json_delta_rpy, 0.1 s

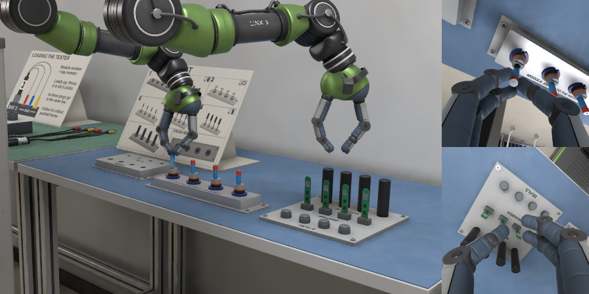R 473 -385 168, -9 1 -100, -65 75 7, 15, tips 0 -16 145, 12 16 147, -12 16 147. L 456 55 96, -29 -5 -96, 41 -91 -8, 0, tips 0 9 145, 12 -11 148, -12 -4 145. Base. Camera -533 -1002 388, 72 66 -20, 68 -73 2

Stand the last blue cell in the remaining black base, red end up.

{"left": {"position": {"x": 0.1, "y": -0.2, "z": -1.8}, "rotation": {"roll": 0.3, "pitch": -0.3, "yaw": 0.0}}}
